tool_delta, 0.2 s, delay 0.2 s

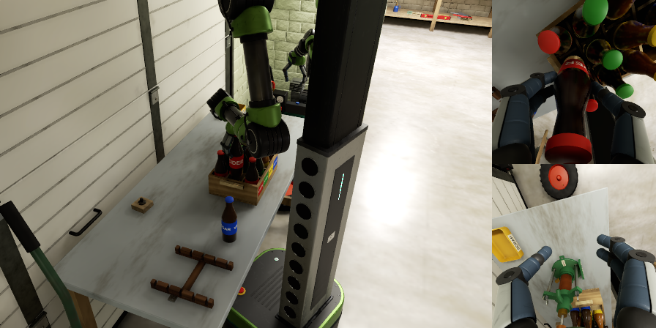R 268 797 1939, 0 100 0, 88 0 -48, 68, tips 0 -43 145, 12 42 147, -12 42 147. L -17 829 1305, -1 100 0, 83 1 56, 46, tips 0 31 145, 12 -32 147, -12 -32 147. Base. Camera 1040, 1 56 83, 100 -2 0

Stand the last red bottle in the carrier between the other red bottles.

R500500500500500500501t500500500i500500500m500500500 L501501536501499500486t500474491i500523494m500523494 B500500500
